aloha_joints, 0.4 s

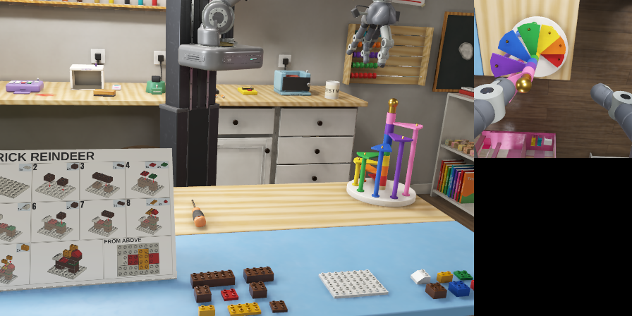R joints -49 37 -45 86 -131 -82 54, 625 187 1177, -1 -2 -100, -87 50 0, 79, tips 0 -52 176, 30 122 159, 0 50 178, -30 125 157. Torso joints 889. Base. Camera 1512 -1260 1311, -69 66 -29, 68 73 5
[-0.857, 0.651, -0.782, 1.496, -2.283, -1.424, 0.940, 0.52, 0.000, -0.052, 0.176, 0.030, 0.122, 0.159, 0.000, 0.050, 0.178, -0.030, 0.125, 0.157, 0.889, 0.000, 0.000, 0.000]

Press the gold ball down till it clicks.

done
